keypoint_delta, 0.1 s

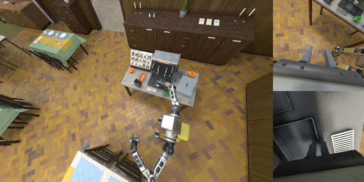R 205 1533 746, 0 100 0, -38 0 -93, 14. L -168 1235 -40, -2 76 64, 100 0 3, 40. Base. Camera 1571, -11 91 40, 99 12 0

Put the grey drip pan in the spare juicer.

R500499500500500500500500500 L500500500 B500500500
